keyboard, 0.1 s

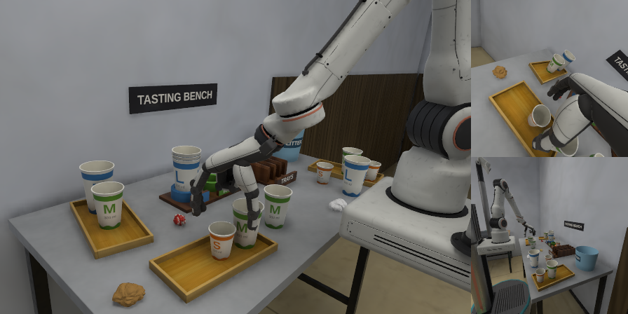R 0 355 659, 1 100 0, -90 1 44, 113, tips 21 -1 177, 34 134 178, 9 133 178, -14 58 93, -31 55 85. Base. Camera 1271, 2 31 95, 100 -7 0

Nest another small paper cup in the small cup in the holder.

> f8 s2 x6 thumb 0 5 0 index 0 -5 0 middle 0 -5 0
